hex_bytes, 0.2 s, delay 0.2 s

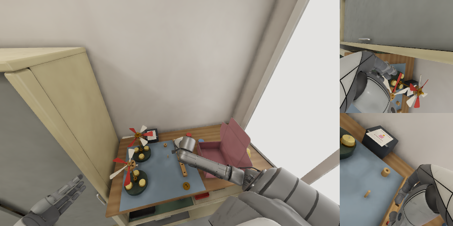R 52 708 531, -1 100 0, -30 0 96, 7, tips 17 34 123, 18 68 124, 7 47 80, -11 43 71. L -321 413 194, 41 1 91, 50 -84 -21, 104, tips 9 10 133, 25 -112 135, 6 -113 135, -11 -113 131. Base. Camera 1626, 0 56 83, 100 0 0

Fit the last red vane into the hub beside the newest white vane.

7658328FD7EE7F5885EF2800800800800800800800800800800800800800800800800800800000800800800800800800800800800800800800800800800
